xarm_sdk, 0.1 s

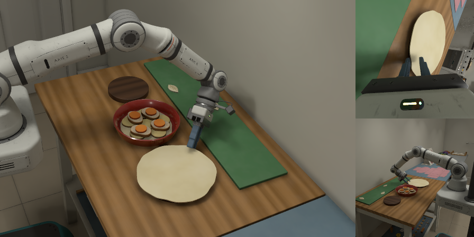R 632 -134 38, -51 -50 -70, -51 -49 71, 24. Base. Camera 77 -1245 1125, 32 72 -62, 93 -37 5
arm.set_servo_cartesian([632.0, -134.1, 38.5, 134.7, -0.2, -46.0])
arm.set_gripper_position(184)
base.move(0.0, 0.0, 0.0)

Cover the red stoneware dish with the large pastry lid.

arm.set_servo_cartesian([632.2, -134.0, 39.0, 134.7, -0.3, -46.0])
arm.set_gripper_position(161)
